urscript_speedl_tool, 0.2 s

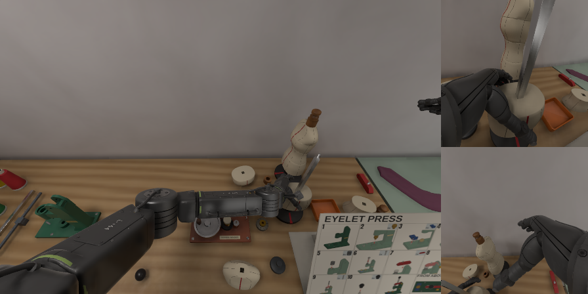R 534 279 368, -79 59 18, 22 0 98, 81, tips 13 -23 96, 17 102 98, 3 102 98, -11 103 95, -24 98 78. L 270 588 332, 73 68 -3, -3 -1 -100, 81, tips 13 24 96, 18 -97 99, 3 -100 99, -11 -99 97, -23 -94 81. Base. Camera 720, 0 73 69, 100 0 0

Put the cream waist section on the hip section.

speedl(in_tool([0.000, 0.000, 0.000, 0.00, 0.00, 0.00]), a=5) # right
rq_move(0) # right
set_thumb([0.000, 0.000, 0.000]) # right
set_index([0.000, 0.000, 0.000]) # right
set_middle([0.000, 0.000, 0.000]) # right
set_ring([0.000, 0.000, 0.000]) # right
set_little([0.000, 0.000, 0.000]) # right
speedl(in_tool([0.000, 0.000, 0.000, 0.00, 0.00, 0.00]), a=5) # left
rq_move(1) # left
set_thumb([0.002, -0.004, 0.005]) # left
set_index([0.000, 0.000, 0.000]) # left
set_middle([0.000, 0.000, 0.000]) # left
set_ring([0.000, 0.000, 0.000]) # left
set_little([0.002, -0.016, -0.014]) # left
set_base([0.000, 0.000, 0.00])
